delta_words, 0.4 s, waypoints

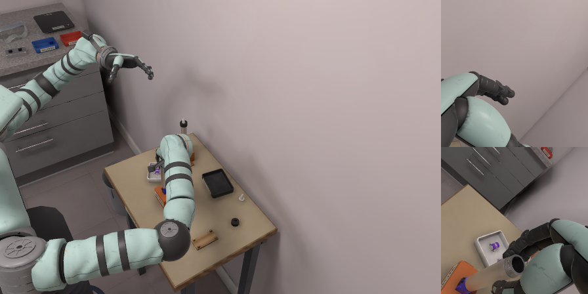R -136 921 833, 1 100 -1, -42 2 91, 24, tips 13 21 104, 21 57 105, 5 58 105. L -211 589 864, 26 5 -96, -97 3 -26, 81, tips 13 10 103, 18 -89 104, 3 -89 105. Base. Camera 1905, 3 70 72, 100 -5 0

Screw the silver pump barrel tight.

R left 1 away 2 ccw 50 tipleft 1 open 1t500500500i499501500m500499500 L away 1 B500500500
